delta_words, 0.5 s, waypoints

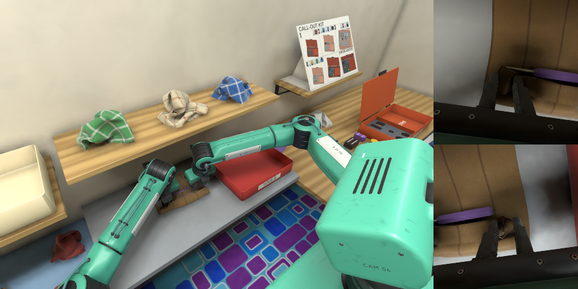R -82 733 673, -14 97 22, 83 0 55, 22. L -209 736 593, -13 97 21, 84 0 55, 22. Base. Camera 1605, 0 61 79, 100 1 0

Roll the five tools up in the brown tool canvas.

R right 1 up 23 away 2 tipaway 9 tipleft 6 L left 2 up 24 near 1 tipaway 10 tipleft 6 B500500500
